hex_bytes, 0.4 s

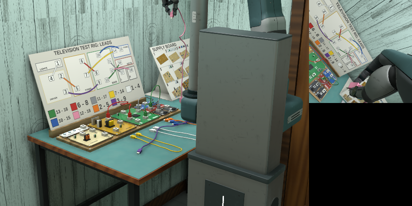R 70 199 1788, 19 96 23, -78 0 62, 2, tips 15 35 125, 16 58 127, 6 45 63. Base. Camera 698, 0 31 95, 100 0 0

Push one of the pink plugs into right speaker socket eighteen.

A428667808068F4824FFF80C8417E68047D27E4800800800800800800
